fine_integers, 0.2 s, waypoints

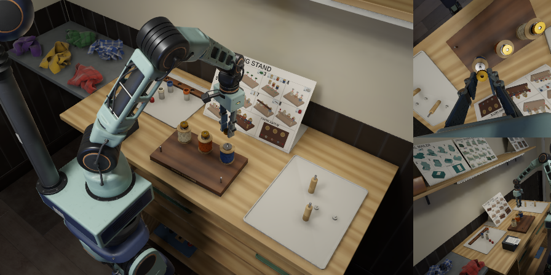R 457 -132 186, 0 0 -100, 29 96 0, 28. Base. Camera -352 -660 1103, 56 43 -71, 60 -80 -1
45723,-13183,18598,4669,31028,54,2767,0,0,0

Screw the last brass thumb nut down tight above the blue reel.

45527,-13643,18498,4002,31203,3,2209,1,-6,0
